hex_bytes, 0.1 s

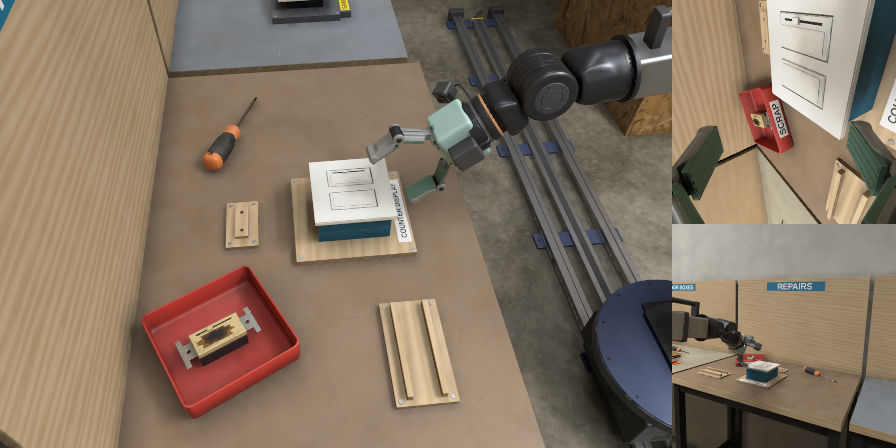R 72 576 555, -81 57 -16, 56 82 8, 96. Base. Camera 700, 0 77 63, 100 0 0

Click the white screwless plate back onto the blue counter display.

8477DA85665A813811000800800800
